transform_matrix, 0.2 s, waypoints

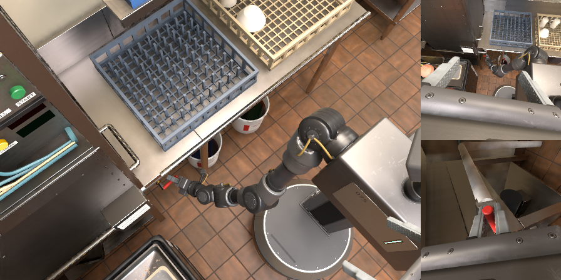R 436 -580 693, 34 -84 -43, -28 34 -90, 14. L 309 -32 1667, 9 -74 -66, -99 3 -17, 110. Camera 540 -183 2305, -21 -25 -95, -77 64 0
right matrix: -0.896 -0.285 0.340 0.436 -0.426 0.340 -0.838 -0.580 0.123 -0.896 -0.427 0.693; gripper: 0.014
left matrix: -0.145 -0.985 0.092 0.309 -0.670 0.029 -0.742 -0.032 0.728 -0.169 -0.664 1.667; gripper: 0.110

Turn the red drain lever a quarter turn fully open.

right matrix: -0.813 -0.421 0.403 0.439 -0.523 0.224 -0.822 -0.580 0.255 -0.879 -0.403 0.702; gripper: 0.000
left matrix: -0.145 -0.985 0.092 0.309 -0.669 0.029 -0.742 -0.032 0.729 -0.169 -0.664 1.667
